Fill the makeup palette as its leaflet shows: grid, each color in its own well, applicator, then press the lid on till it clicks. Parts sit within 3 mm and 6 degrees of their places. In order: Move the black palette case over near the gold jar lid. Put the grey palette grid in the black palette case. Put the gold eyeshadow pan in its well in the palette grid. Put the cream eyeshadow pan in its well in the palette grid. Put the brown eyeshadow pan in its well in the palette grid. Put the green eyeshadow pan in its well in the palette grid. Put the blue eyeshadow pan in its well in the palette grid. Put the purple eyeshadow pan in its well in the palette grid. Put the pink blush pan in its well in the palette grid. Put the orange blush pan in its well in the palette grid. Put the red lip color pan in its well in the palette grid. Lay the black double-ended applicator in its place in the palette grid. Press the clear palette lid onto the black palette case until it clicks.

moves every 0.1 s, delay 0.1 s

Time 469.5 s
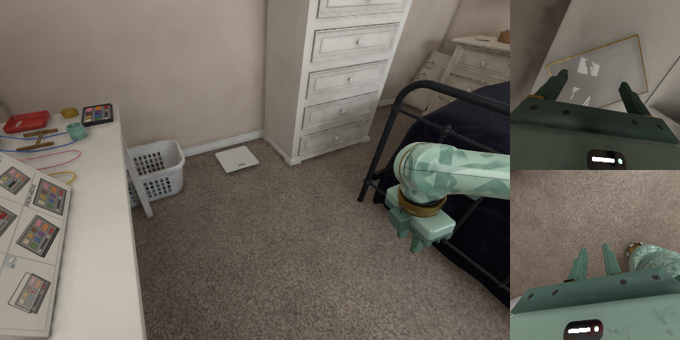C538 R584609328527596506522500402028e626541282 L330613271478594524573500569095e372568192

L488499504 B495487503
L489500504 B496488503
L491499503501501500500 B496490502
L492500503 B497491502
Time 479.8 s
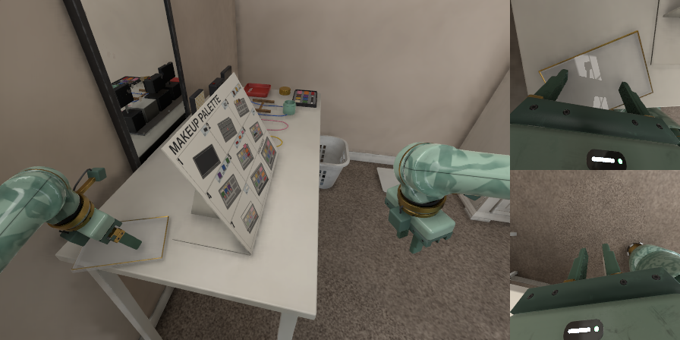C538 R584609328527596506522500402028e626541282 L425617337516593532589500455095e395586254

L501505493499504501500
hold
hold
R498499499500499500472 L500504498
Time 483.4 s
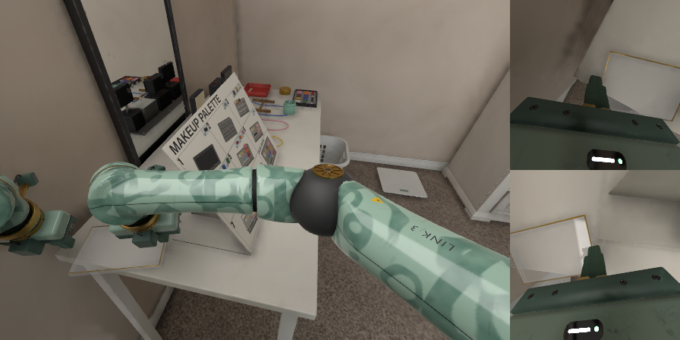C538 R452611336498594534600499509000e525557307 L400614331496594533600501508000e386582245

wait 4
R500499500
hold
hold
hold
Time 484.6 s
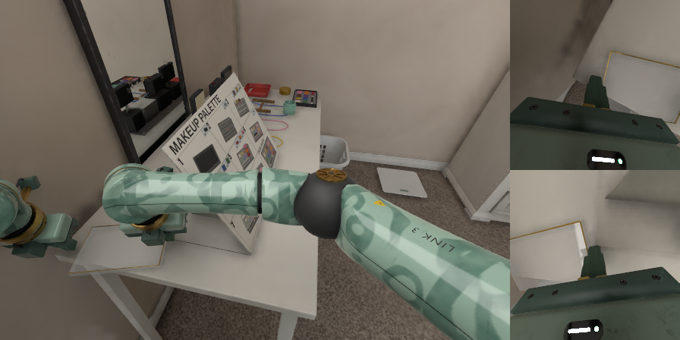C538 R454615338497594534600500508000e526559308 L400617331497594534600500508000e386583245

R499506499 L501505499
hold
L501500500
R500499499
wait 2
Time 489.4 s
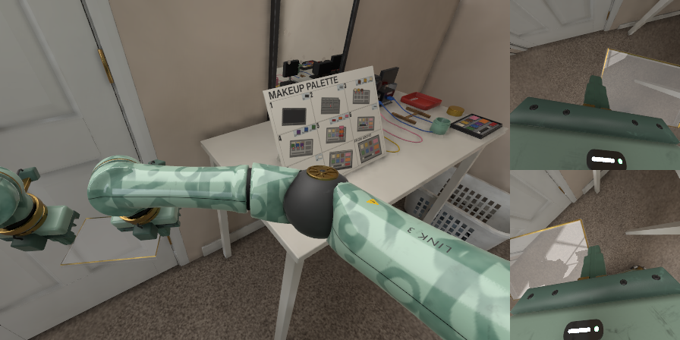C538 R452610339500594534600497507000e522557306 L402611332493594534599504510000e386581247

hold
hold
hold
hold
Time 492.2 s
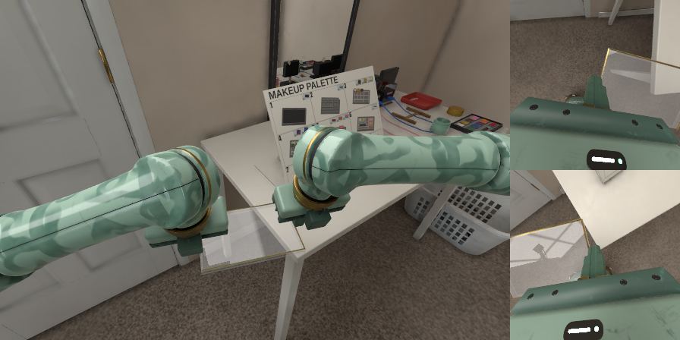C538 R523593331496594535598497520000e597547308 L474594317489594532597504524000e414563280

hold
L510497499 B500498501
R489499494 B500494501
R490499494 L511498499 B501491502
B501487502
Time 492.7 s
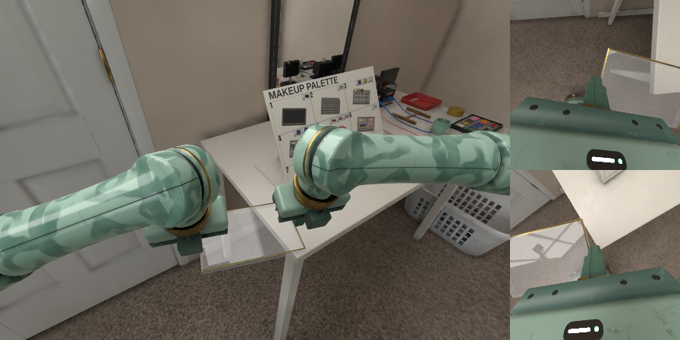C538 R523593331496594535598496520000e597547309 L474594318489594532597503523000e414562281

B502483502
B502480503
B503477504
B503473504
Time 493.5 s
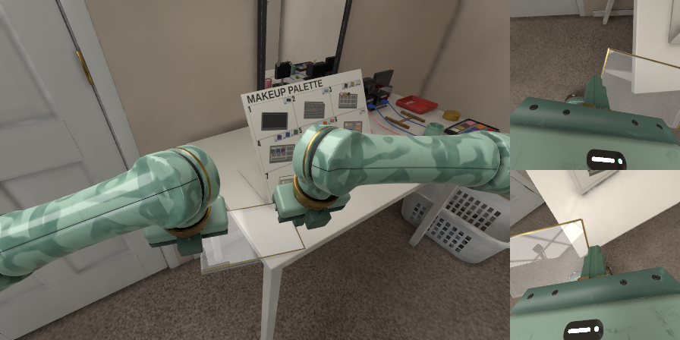C538 R523593331496594535598496520000e597547309 L474594318489594532597503523000e414562281

B505456506
B505453507
B505450508
B506447508
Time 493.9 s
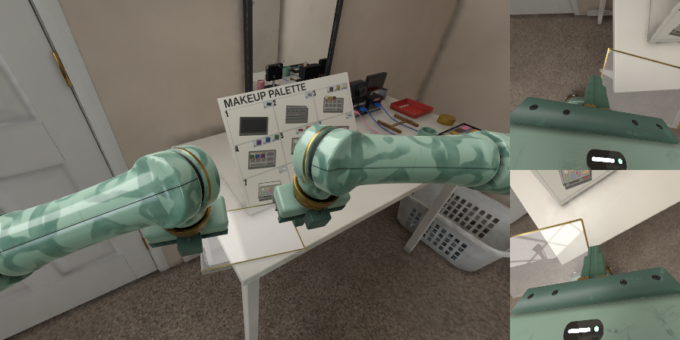C538 R523593331496594535598496520000e597547309 L474594318489594532597503523000e414562281

B506445508
B507442509
B507440509
B507437509
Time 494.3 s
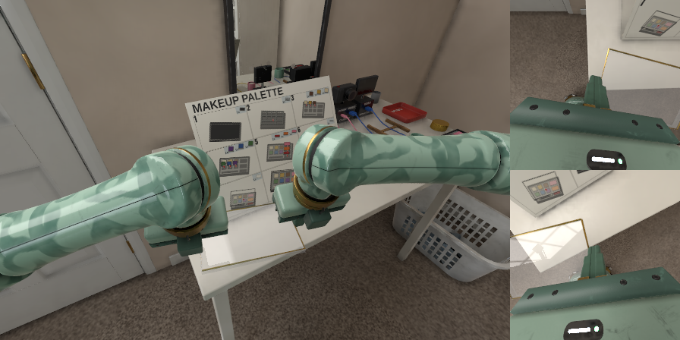C538 R523593330496594535598496520000e597547309 L474594318489594532597503523000e414562281

B507436509
B508435510
B508433510
B508431510
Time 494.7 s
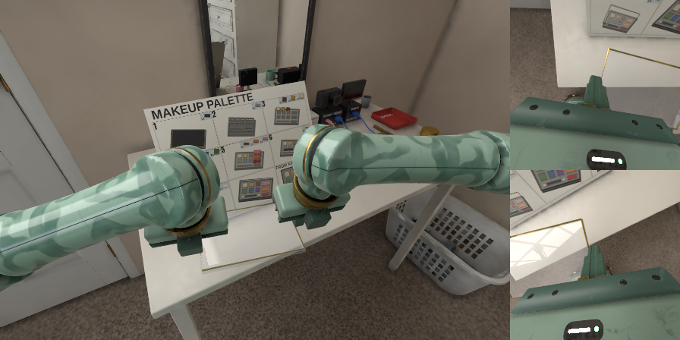C538 R523593331496594535598496520000e597547309 L474594318489594532597503523000e414562281

B508430511
B508430511
B508428511
B508427511
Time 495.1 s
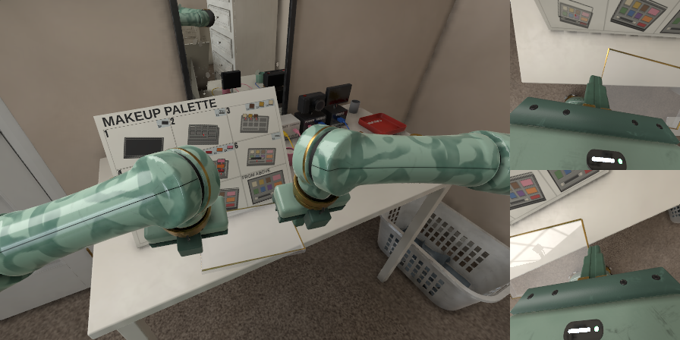C538 R523593330496594535598496520000e597547309 L474594318489594532597503523000e414562280

B508428510
B509428511
B509427511
B509427511
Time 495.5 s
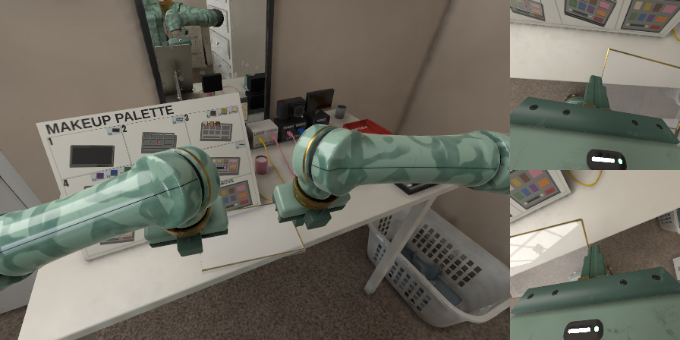C538 R523593331496594535598496520000e597547309 L474594318489594532597503523000e414562281

B508427511
B508428511
B508429511
B508431510
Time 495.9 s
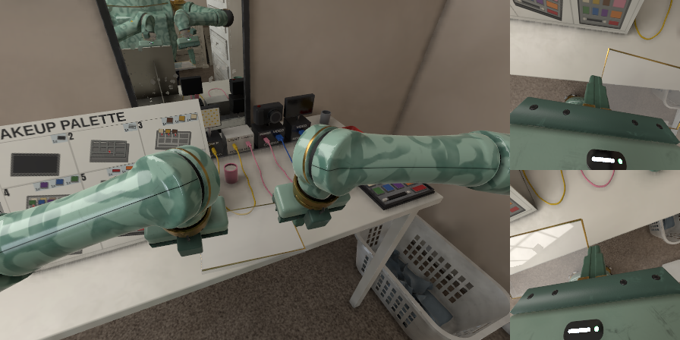C538 R523593330496594535598496520000e597547309 L474594318489594532597503523000e414562281

B508431510
B508433510
B508435510
B507436510
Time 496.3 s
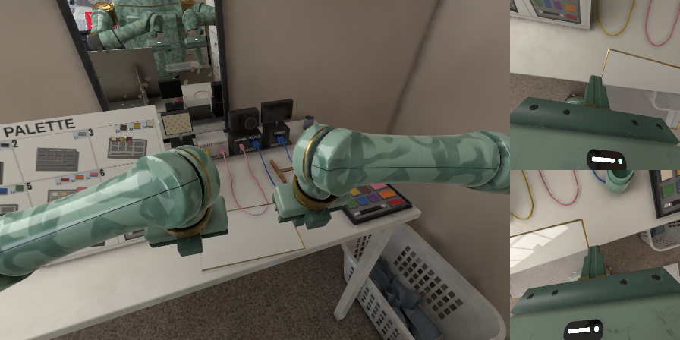C538 R523593330496594534598496520000e597547308 L474594318489594532597503523000e413562280

B507438509
B507440509
B507442508
B506445508
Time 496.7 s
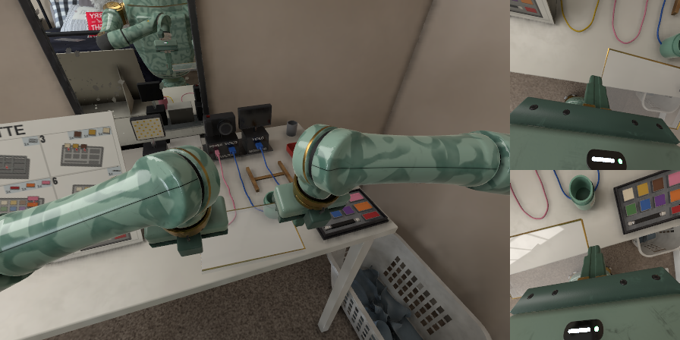C538 R523593330496594534598496520000e597547308 L474594318489594532597503523000e413562280

B506447508
B506450508
B505453507
B505456506
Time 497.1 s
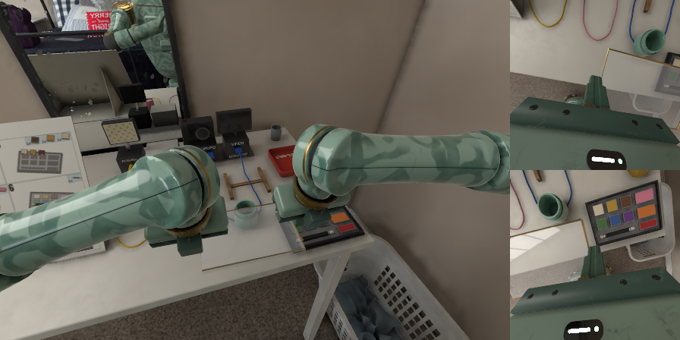C538 R523593330496594534598496520000e597547308 L474594318489594532597503523000e413562280

B505459506
B504462506
B503465505
B503469505
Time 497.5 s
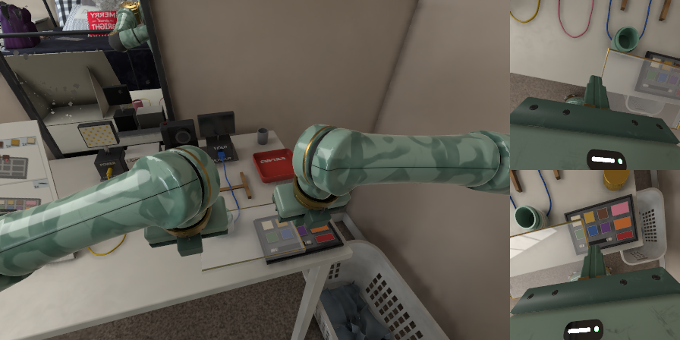C538 R523593330496594534598496520000e597547308 L474594317489594532597503523000e413562280

B503473504
B503476504
B503479503
B502483502
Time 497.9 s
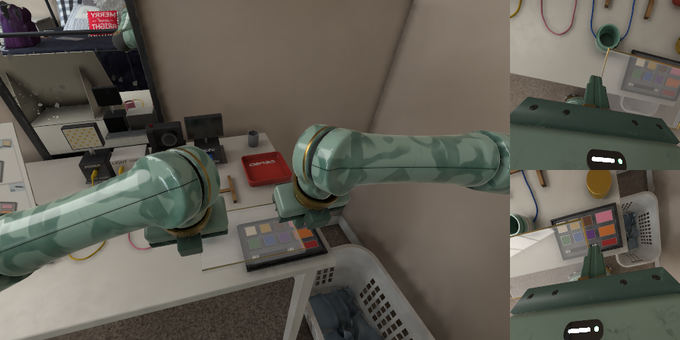C538 R523593330496594534598496520000e597547308 L474594317489594532597503523000e413562280

B501487502
B501491502
B501494501
hold
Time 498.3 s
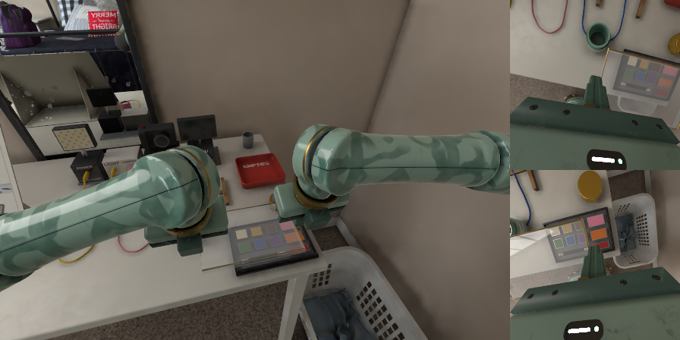C538 R523593330496594534598496520000e597547308 L474594318489594532597503523000e413562280

hold
hold
R494503498 L514503502
R498508502 L518508506
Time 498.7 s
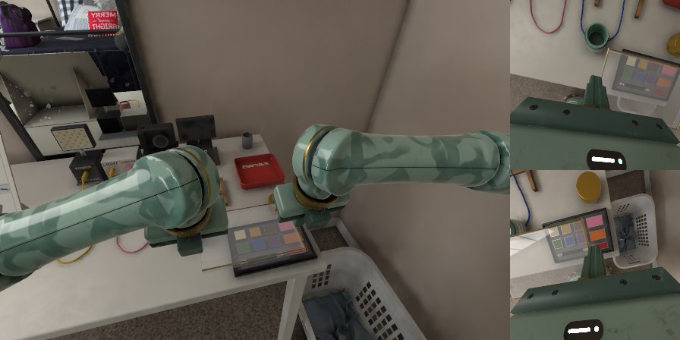C538 R523593330496594534598496520000e597547309 L474594318489594532597503523000e414562281

R502513505 L521513509
R504515507 L523515511
R504517508 L524516512
R505517509 L524515512501501497500
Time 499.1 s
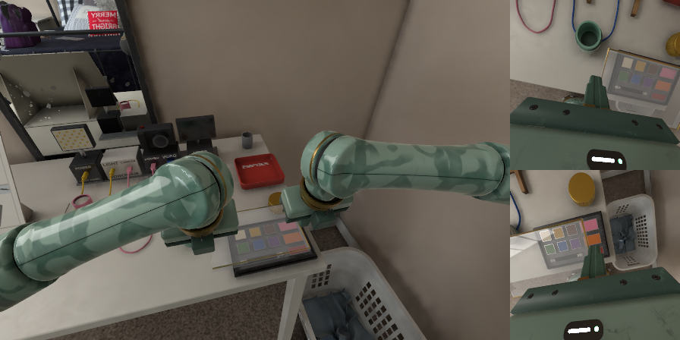C538 R527598334496594534598497521000e601551306 L479600322489594532597503523000e419568280

R504516508 L524515512e525520498
R503514507 L523514510e523519497
R500512505498498504500 L520510507e518514497
R497508502 L517506505
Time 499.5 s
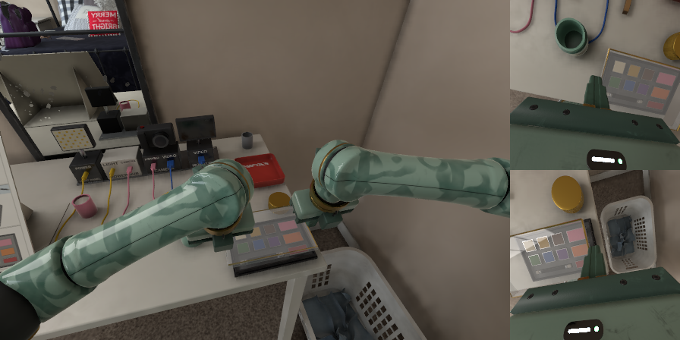C538 R533606340496594534598497521000e605555302 L484607327488594532597504524000e428575280

R494503498 L514502502
R491500496499499504500
hold
hold
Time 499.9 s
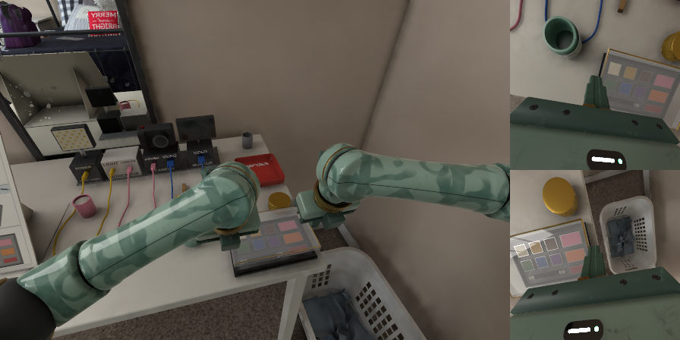C538 R535608342496594534598497521000e606556301 L486609329489594532597504524000e430577280

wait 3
R490500495499498505500 L510499498
R490502494500498506500 L511499497502501498500
R490503494501498506500 L511500497503501499500
R491503494502498506500 L511500498503502499500
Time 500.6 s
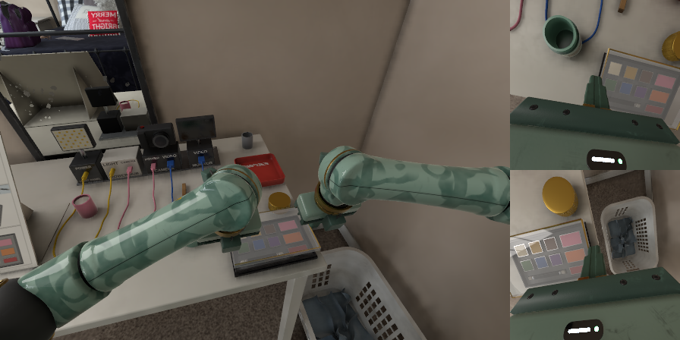C538 R535609342494593535598498521000e607557300 L487610329487593533597505524000e431577279

R491503494502498507500 L511501497503501499500
R491504494501498507500 L512501496503501499500
R490504494 L511501497
R490504494500498505500 L510502498502501497500
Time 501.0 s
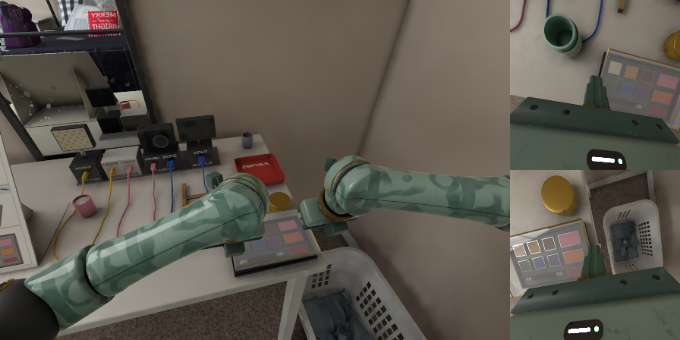C538 R536612342490592539598501522000e609558298 L487611328484592537597507524000e431577279

R489505494 L510505498
R489505495 L510505498501502497500
R487503495 L508503499
R486500496 L507501500
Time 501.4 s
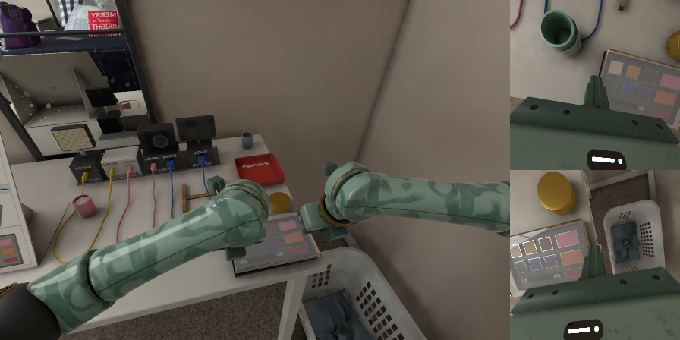C538 R536614342490591540598501522000e610560297 L487613328483591538597508524000e432579279

R486499497 L506500500
R486499497 L507499500
R487499496498498503500 L508499500500501496500
R488499495 L509500499499501495500
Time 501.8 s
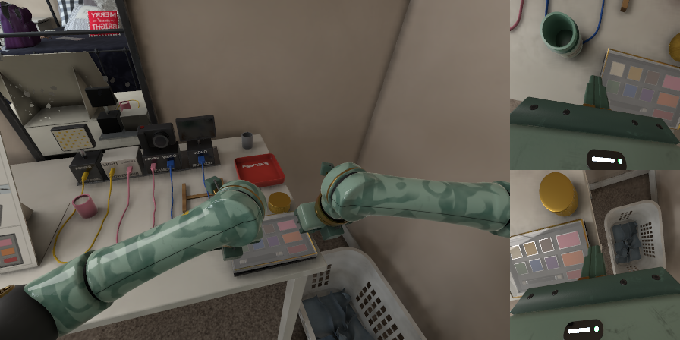C538 R535615343490591539598501522000e609561298 L486614329483591537597508524000e431579278

R489500495497498502500 L509502499499502494500
R489500495496498501500 L509503499498502494500
R489500494496499501500 L510503499498501493500
R489501494496499502500 L510503499498501493500
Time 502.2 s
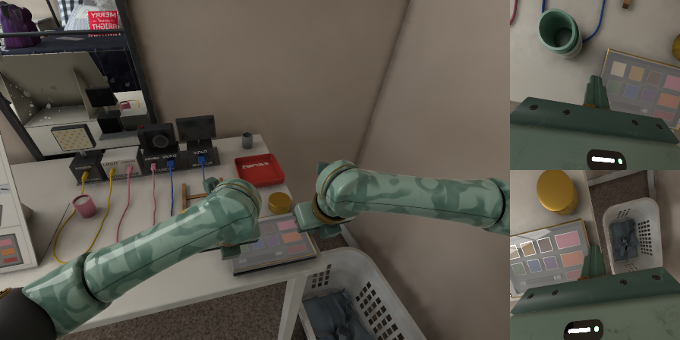C538 R534615343493593536598499522000e607560299 L486615329486593535597506524000e430580278

R489500494497498502500 L510502498
R489500495 L510501498499502495500
R489500495498498503500 L510500499
hold
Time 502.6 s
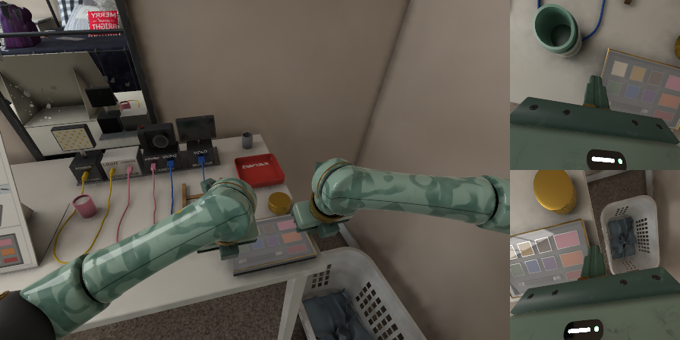C538 R534615343495594534598497521000e605560301 L486617329489594532597503524000e430580277

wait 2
R489501495 L510500498
R489503495 L510501498
R489504495 L510503498
R489505494 L510504499
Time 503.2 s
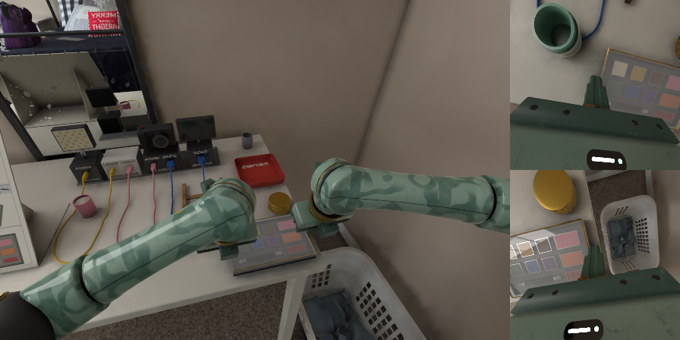C538 R534616343496594534598497522000e605560301 L485617330489594532597503524000e430581277

R489506494 L510504499
R489507494 L510505499
hold
hold
R493506496 L506504498
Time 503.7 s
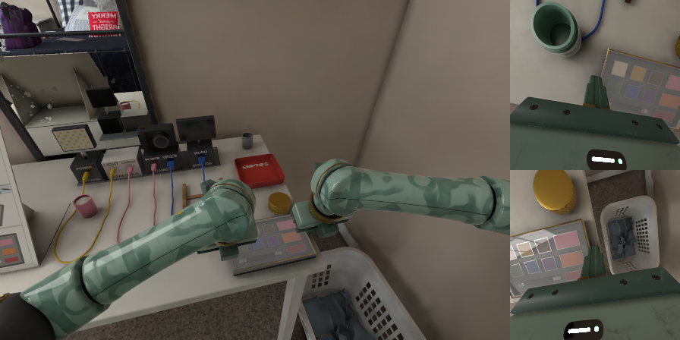C538 R534616343495594535598497521000e605561301 L486617330489594533597503524000e430581278

R496505497 L503503497
R500504498 L499502496
R503501499 L497499496
R505489501 L494488498500500499500
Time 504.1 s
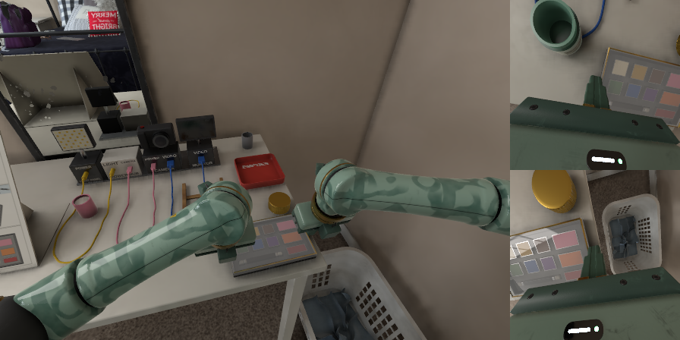C538 R535617342493594533597499523000e606560300 L485617328492594533597501523000e428581276

R506477500 L493477497
R509470498 L494470494
R511466496 L493466490
R514461492 L493461485
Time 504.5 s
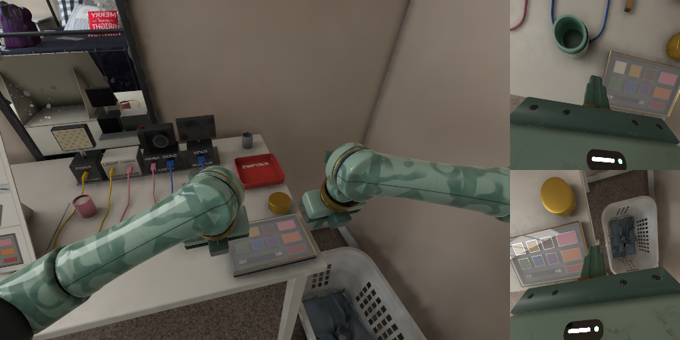C538 R538607342492594533597500523000e609556298 L482607326492594533597500523000e424577278

R515460489 L493460481
R513467489 L494468484e487471507
R508478492500500500540 L496478489499500500540e492480504
R504490497499500500540 L498489495499499500540
